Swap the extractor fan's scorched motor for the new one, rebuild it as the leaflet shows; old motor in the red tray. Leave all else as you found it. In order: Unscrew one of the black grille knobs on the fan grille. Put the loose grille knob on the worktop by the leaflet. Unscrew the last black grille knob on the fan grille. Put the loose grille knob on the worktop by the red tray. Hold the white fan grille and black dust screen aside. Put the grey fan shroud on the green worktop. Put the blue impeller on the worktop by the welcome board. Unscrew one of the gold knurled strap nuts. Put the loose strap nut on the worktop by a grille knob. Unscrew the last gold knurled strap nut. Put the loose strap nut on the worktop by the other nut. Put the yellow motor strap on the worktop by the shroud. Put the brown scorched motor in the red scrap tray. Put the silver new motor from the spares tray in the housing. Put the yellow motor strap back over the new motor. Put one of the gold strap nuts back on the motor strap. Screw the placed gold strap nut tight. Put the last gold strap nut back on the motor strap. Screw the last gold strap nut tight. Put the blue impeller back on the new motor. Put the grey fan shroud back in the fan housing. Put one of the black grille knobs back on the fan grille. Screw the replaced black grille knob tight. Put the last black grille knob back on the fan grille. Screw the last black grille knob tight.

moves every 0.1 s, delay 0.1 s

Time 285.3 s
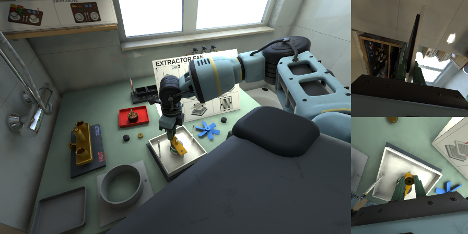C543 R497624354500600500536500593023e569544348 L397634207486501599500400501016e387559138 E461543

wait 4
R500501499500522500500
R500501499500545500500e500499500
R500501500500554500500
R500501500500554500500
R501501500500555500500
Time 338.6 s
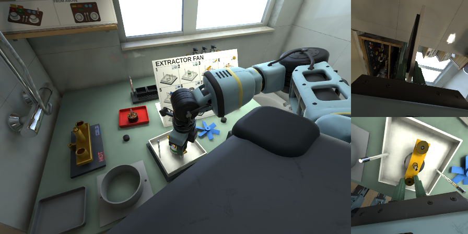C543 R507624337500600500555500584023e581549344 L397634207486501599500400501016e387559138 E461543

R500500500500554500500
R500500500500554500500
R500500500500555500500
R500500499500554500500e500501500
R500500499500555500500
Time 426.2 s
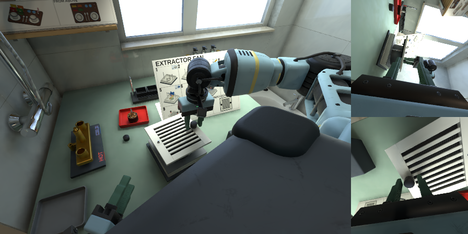C543 R517610354500600500408500460039e592549339 L469609300526500597500400500045e449629172 E461543

R501500500500446500500
R500500500500446500500
R500500500500446500500
R500500500500446500500e499497501
R500500500500446500500
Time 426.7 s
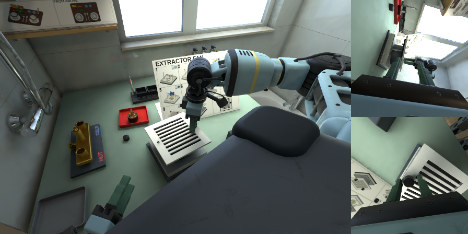C543 R517610354500600500484500401039e593550339 L469609300526500597500400500045e449629172 E461543

R500500500500446500500
R500500500500446500500
R500501500500446500500
R500500500500446500500
R500499500500445500500e500497500
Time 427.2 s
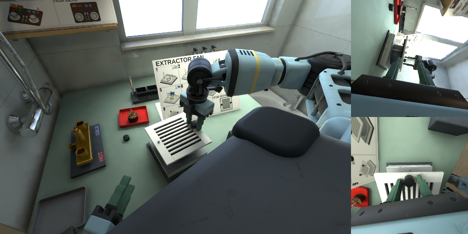C543 R518609354500600500575500434039e593549339 L469609300526500597500400500045e449629172 E461543

R500500500500446500500
R500500500500446500500
R500501500499446500500
R500500500499446500500
R500500500500446500500
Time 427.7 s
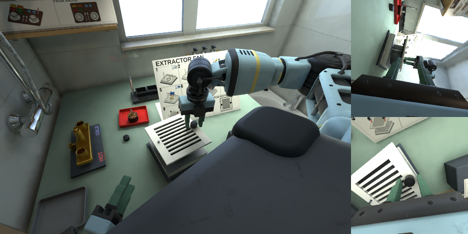C543 R518609354500600500596500528039e593549339 L469609300526500597500400500045e449629172 E461543

R500500500500446500500e500497500
R500500500500450500500
R499499500500469500500
R500501500500488500500
hold
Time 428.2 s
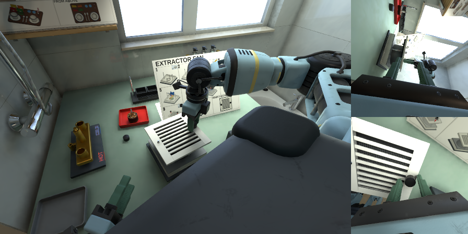C543 R517610354500600500548500588039e592548339 L469609300526500597500400500045e449629172 E461543

R500500500500500500460
hold
hold
hold
R500500499500504500500
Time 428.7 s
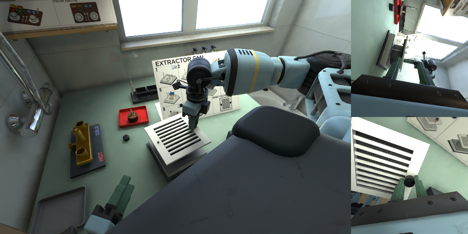C543 R517610354500600500548500588026e592549339 L469609300526500597500400500045e448629172 E461543

R500500499500523500500
R499500499500543500500
R499500499500552500500
R499500499500554500500
R500500499500555500500e501497500
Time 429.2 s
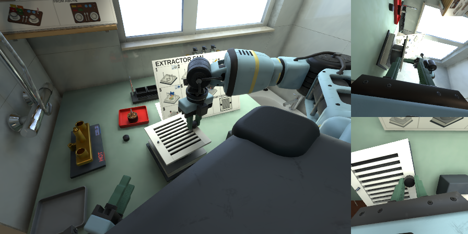C543 R517610355500600500590500544025e592549339 L469609300526500597500400500045e448629172 E461543

R500500499500555500500
R500500499500555500500
R500500499500553500500
R500500499500554500500
R500499499500554500500
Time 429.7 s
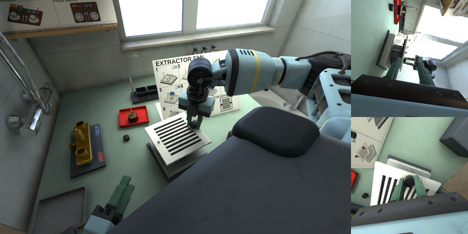C543 R518610354499600500585500447025e593549338 L469609300526500597500400500045e449629172 E461543

R500499499500554500500
R500499499500555499500e498497501
R500499499500554499500
R500499499500554500500
R500499499500554500500
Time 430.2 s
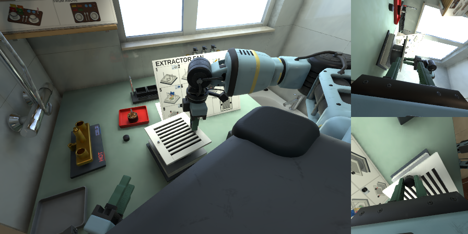C543 R518610354500600500501500400025e593549339 L469609300526500597500400500045e449629172 E461543

R500499499500554500500
R500499499500554500500
R500499499500554500500e499498500
R500499499500554500500
R500499498500555500500
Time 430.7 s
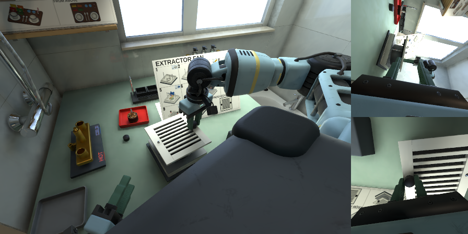C543 R517610355500600500416500446025e593549339 L469609300526500597500400500045e449629172 E461543

R500499498500554500500
R500499498499554500500
R500499498499553500500e499498501
R500499499500554500500
R500499499500554500500
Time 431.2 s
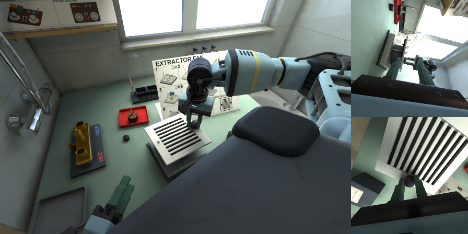C543 R518610354500600500409500542025e593549338 L469609300526501597500400501045e449628172 E461543

R500499498500551500500
R499499498500532500500
hold
R499499499500502500500
hold
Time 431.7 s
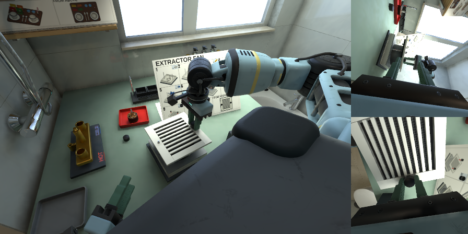C543 R518610354500600500448500585025e593549338 L469609300526500597500400500045e449629172 E461543

hold
R500499498500499500514
hold
hold
hold
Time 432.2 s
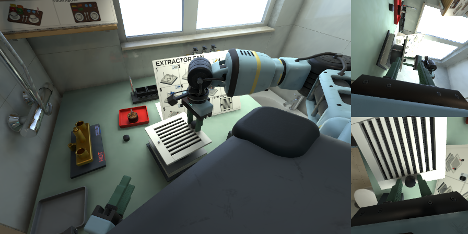C543 R518609354500600500448500586039e593549339 L469609300526500597500400500045e449629172 E461543

R500500501500496500500
R500500501500477500500
R500500500500457500500
R500500500500448500500e499497500
R500500500500447500500
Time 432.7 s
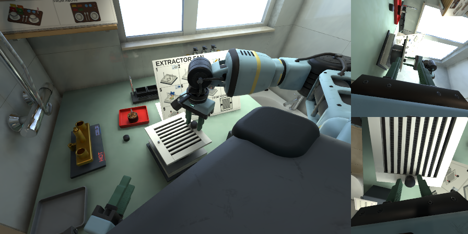C543 R518609354500600500418500557039e593550338 L469609300526500597500400500045e449629172 E461543

R499499500500445500500
R500501500499445500500
R500500500500446500500
R500500500500446500500
R500500500500446500500e500497500
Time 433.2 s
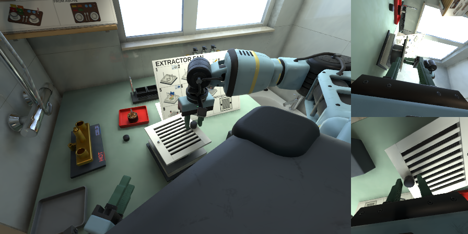C543 R517610354500600500408500460039e593550339 L469609300526500597500400500045e449629172 E461543

R500500500500446500500
R500499500500446501500
R500501500500447500500
R500500500500446500500
R500500500500446500500
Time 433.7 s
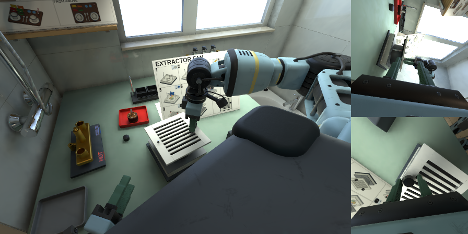C543 R517610354500600500484500401039e593549339 L469609300526500597500400500045e448629172 E461543

R500500500500445500500e501497500
R500500500500446500500
R500499500500446500500
R501500500499446500500
R500500500499446500500
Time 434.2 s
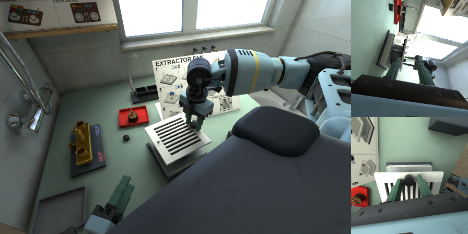C543 R517610354500600500575500434039e593549339 L469609300526500597500400500045e449629172 E461543

R500500500500446500500
R500500500500446500500e500497500
R500500500500446500500
R500500501500446500500
R500501500500446500500
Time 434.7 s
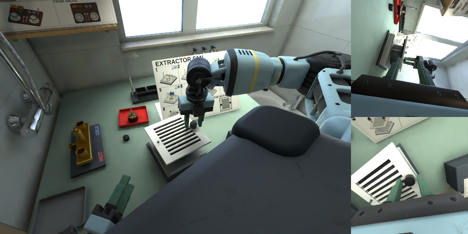C543 R517610355500600500596500528039e592549339 L469609300526500597500400500045e448629173 E461543

R500500500500446500500
R500500500500449500500
R500500500500468500500
R500500500500489500500
hold
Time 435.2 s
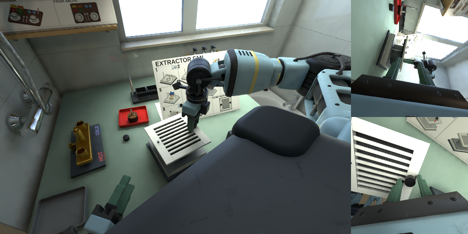C543 R517610354500600500548500588039e593549339 L469609300526500597500400500045e448629172 E461543

R500500500500500500460
hold
hold
hold
R499500499499504500500
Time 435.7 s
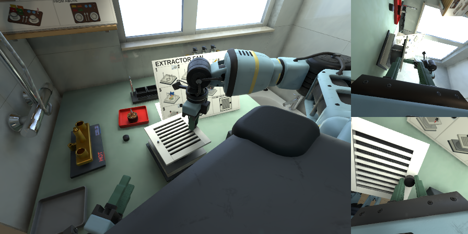C543 R517610355500600500548500588026e592549339 L469609300526500597500400500045e448629172 E461543

R499500499500522500500e500496501
R499500499500542500500
R499500499500553500500
R499500499500555500500
R499500499500555500500
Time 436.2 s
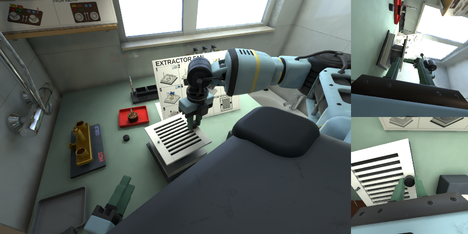C543 R518610354500600500590500544026e593548339 L469609300526500597500400500045e449629172 E461543

R499499499500555500500
R500499499500554500500e500498500
R500499499500555500500
R500499499500554500500
R500499499500554500500
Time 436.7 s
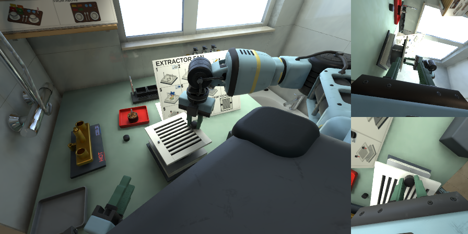C543 R518609354500600500585500447026e593548338 L469609300526500597500400500045e449629172 E461543

R500499499500555500500
R500499499500554500500e499498500
R500499499500554500500
R500499499500554500500
R500499499500554500500
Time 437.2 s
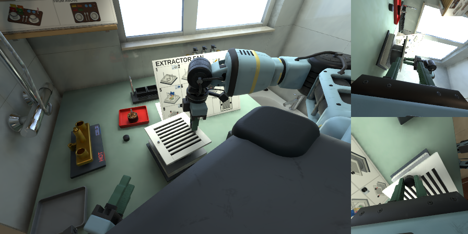C543 R517610354500600500501500400026e593549339 L469609300526500597500400500045e449629172 E461543

R500499499500554500500
R500499499500554500500
R500499498500555500500e500497500
R500499498500555500500
R500499498499554500500
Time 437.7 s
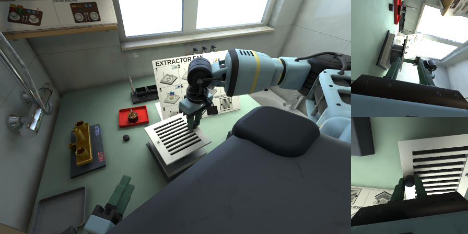C543 R517610354499600500416500446026e593549338 L469609300526500597500400500045e449629172 E461543

R500499498499554500500
R500499498499554500500
R500499498499555500500
R500499498500555500500e500498500
R499499498500554500500
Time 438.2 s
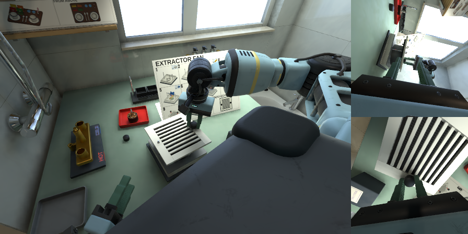C543 R517610354500600500409499542026e593550338 L469609300526500597500400500045e449629172 E461543

R499499498499550500500
R499499498499532500500
hold
hold
hold
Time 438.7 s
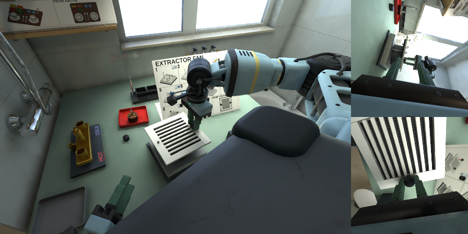C543 R517610355500600500448499585026e593550339 L469609300526500597500400500045e448629172 E461543

R499499498500500500514
hold
hold
hold
R501500501499487500500
R501500501499466500500
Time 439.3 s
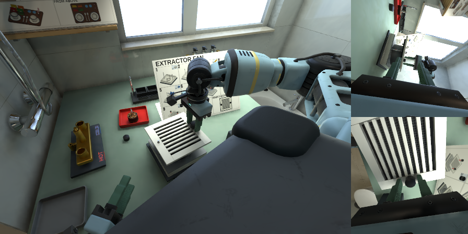C543 R517610354500600500448499586040e593550339 L469609300526500597500400500045e449629172 E461543

R500500500500452500500
R500500500500446500500e501497500
R500500500500446500500
R500500500500446500500
R500500500500446500500
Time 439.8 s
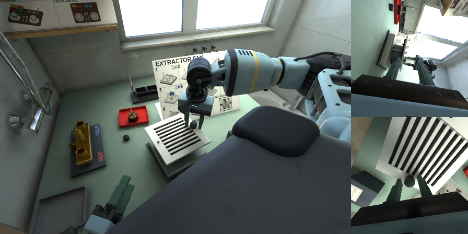C543 R517610354500600500402500519040e593549339 L469609300526500597500400500045e449629172 E461543

R500500500500446501500
R500500500500446501500
R500500500500446500500e501497500
R500500500500446500500
R500499500500445500500
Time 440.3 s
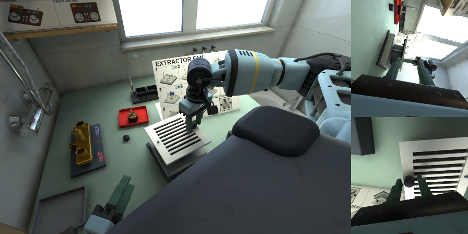C543 R517610354500600500431500428040e593549339 L469609300526500597500400500045e448629172 E461543

R500500500500446500500
R500500500500446500500
R500500500500446500500
R500500500500446501500e500497500
R500500500500446501500
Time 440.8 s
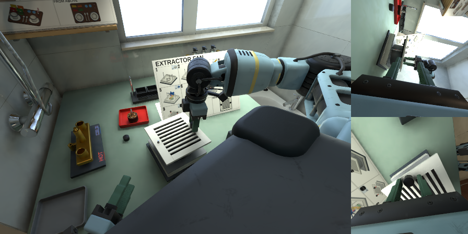C543 R517610354500600500524500403040e593550339 L469609300526500597500400500045e448629172 E461543

R500500500500446500500
R500500500500446500500
R500500500500446500500
R500500500500446500500
R500500500500446500500e500497500
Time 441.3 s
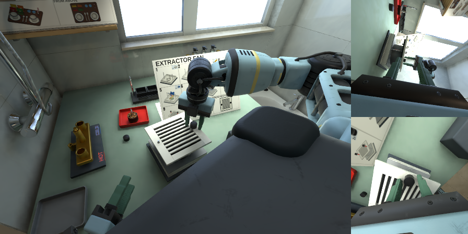C543 R517610354500600500595501468040e593549339 L469609300526500597500400500045e449629172 E461543

R500500500500446500500
R499499500500446500500
R500501500500446500500
R500500500500446500500
R500500500500458500500
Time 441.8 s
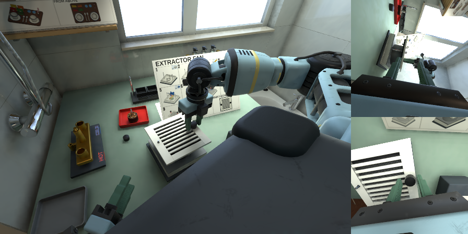C543 R517610354500600500577500564040e593549339 L469609300526500597500400500045e449629172 E461543

R500500500500480500500
R500500500500495500500
hold
R500500500500500500460
hold
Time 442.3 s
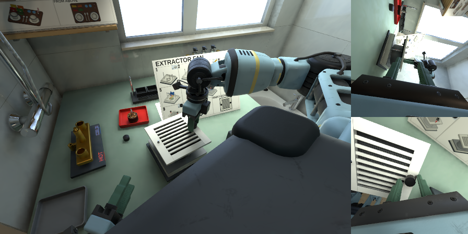C543 R517610354500600500548500588040e593549339 L469609300526500597500400500045e449629172 E461543

hold
hold
R500500499500512500500
R500500499500534500500e498497501
R499500499500549500500
